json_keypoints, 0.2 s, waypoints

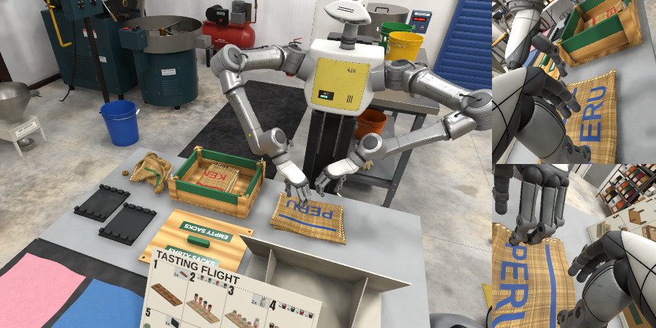R 634 -48 105, 5 8 -100, 49 86 9, 50, tips 13 18 134, 24 84 135, 6 84 135, -12 84 131. L 543 56 105, 6 -7 -100, -52 85 -9, 50, tips 13 -18 134, 25 -84 136, 6 -84 135, -12 -84 132. Base. Camera 1537 53 918, -76 -25 -60, -33 94 2
{"right": {"points": [627.7, -57.4, 224.4, 616.4, -78.1, 101.7, 650.7, -17.8, 108.2], "thumb": [13.2, 18.1, 134.1], "index": [24.5, 84.2, 135.0], "middle": [6.4, 83.8, 135.0], "ring": [-11.6, 84.4, 131.4]}, "left": {"points": [536.0, 64.5, 224.6, 524.8, 85.2, 101.8, 561.3, 25.9, 108.4], "thumb": [13.2, -17.7, 134.2], "index": [25.1, -83.7, 135.6], "middle": [6.4, -84.1, 135.1], "ring": [-11.6, -84.2, 131.6]}, "base": [0.0, 0.0, 0.000]}

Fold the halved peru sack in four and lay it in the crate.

{"right": {"points": [657.3, -24.8, 216.4, 651.5, -53.0, 94.8, 667.6, 14.7, 98.4], "thumb": [13.3, 17.5, 133.3], "index": [25.2, 85.8, 135.1], "middle": [6.5, 83.9, 134.7], "ring": [-11.5, 84.5, 131.4]}, "left": {"points": [544.9, 45.2, 217.2, 537.7, 73.6, 95.5, 556.6, 5.5, 99.2], "thumb": [13.1, -17.7, 134.2], "index": [25.1, -84.0, 135.4], "middle": [6.6, -84.8, 135.0], "ring": [-11.5, -84.2, 131.5]}, "base": [0.0, 0.6, 0.000]}
